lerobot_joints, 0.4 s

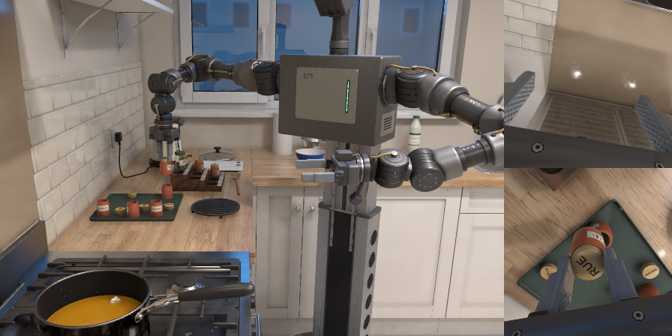R joints 69 102 -81 115 -78 -1 94, 253 -615 1070, 0 -1 -100, -16 99 -1, 33. L joints 67 62 -99 124 20 -6 65, 531 155 1209, 60 -80 -3, 80 60 0, 109. Torso joints 898. Base. Camera 1453 673 1496, -78 -57 -26, -59 81 1
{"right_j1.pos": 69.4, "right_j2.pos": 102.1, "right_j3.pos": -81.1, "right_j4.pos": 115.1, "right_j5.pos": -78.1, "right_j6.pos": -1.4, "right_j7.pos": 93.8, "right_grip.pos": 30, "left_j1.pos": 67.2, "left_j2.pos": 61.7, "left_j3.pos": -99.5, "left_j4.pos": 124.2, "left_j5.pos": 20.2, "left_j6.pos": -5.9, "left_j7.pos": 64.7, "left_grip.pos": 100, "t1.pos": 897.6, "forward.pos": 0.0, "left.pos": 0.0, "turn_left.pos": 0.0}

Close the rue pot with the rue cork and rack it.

{"right_j1.pos": 63.3, "right_j2.pos": 120.9, "right_j3.pos": -89.4, "right_j4.pos": 127.3, "right_j5.pos": -64.0, "right_j6.pos": -2.7, "right_j7.pos": 85.4, "right_grip.pos": 18, "left_j1.pos": 67.0, "left_j2.pos": 61.6, "left_j3.pos": -99.5, "left_j4.pos": 124.1, "left_j5.pos": 20.3, "left_j6.pos": -5.9, "left_j7.pos": 64.6, "left_grip.pos": 100, "t1.pos": 898.8, "forward.pos": 0.1, "left.pos": 0.0, "turn_left.pos": 0.0}
